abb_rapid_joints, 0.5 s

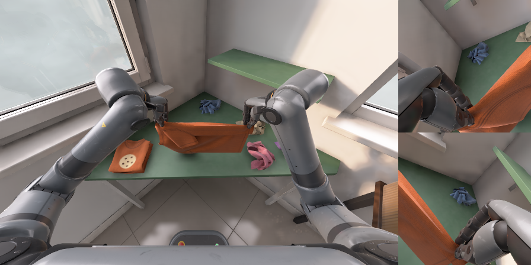R joints 22 30 -10 138 33 -110 28, 488 -185 1054, -1 0 -100, 97 23 -1, 1, tips 16 36 125, 24 52 125, 6 54 126, -13 47 121. L joints 30 45 -22 138 40 -102 46, 495 138 1056, 1 0 -100, -98 22 -1, 0, tips 16 -37 125, 24 -53 126, 6 -54 126, -13 -47 121. Torso joints 656. Base. Head 0 49. Camera 129 0 1408, 66 0 -75, 0 -100 0
T_ROB_R: MoveAbsJ [22.0,30.2,-9.7,138.3,32.6,-110.4,27.8], vmax, fine, tool0;
T_ROB_R: g_MoveTo 0.6;
T_ROB_R: Set_thumb [16.0,35.7,124.6];
T_ROB_R: Set_index [23.9,51.9,125.2];
T_ROB_R: Set_middle [5.6,53.7,125.7];
T_ROB_R: Set_ring [-12.6,47.2,120.5];
T_ROB_L: MoveAbsJ [29.8,44.6,-22.3,138.4,40.1,-101.7,45.5], vmax, fine, tool0;
T_ROB_L: g_MoveTo 0.0;
T_ROB_L: Set_thumb [16.4,-37.2,124.7];
T_ROB_L: Set_index [24.0,-53.0,125.6];
T_ROB_L: Set_middle [5.6,-54.2,125.6];
T_ROB_L: Set_ring [-12.6,-47.3,121.4];
Set_torso [655.5];
Set_base [0.0,0.0,0.0];
Set_head [0.0,48.7];

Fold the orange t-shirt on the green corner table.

T_ROB_R: MoveAbsJ [27.4,38.7,-3.5,142.6,51.2,-113.4,31.4], vmax, fine, tool0;
T_ROB_R: g_MoveTo 0.0;
T_ROB_R: Set_thumb [20.4,69.1,109.8];
T_ROB_R: Set_index [21.9,33.3,116.4];
T_ROB_R: Set_middle [5.6,43.4,120.2];
T_ROB_R: Set_ring [-12.1,47.2,120.5];
T_ROB_L: MoveAbsJ [35.3,50.0,-15.1,142.1,56.2,-104.2,44.9], vmax, fine, tool0;
T_ROB_L: Set_thumb [20.6,-71.4,108.9];
T_ROB_L: Set_index [22.2,-33.2,116.6];
T_ROB_L: Set_middle [5.6,-43.6,120.3];
T_ROB_L: Set_ring [-12.2,-48.1,121.4];
Set_torso [654.7];
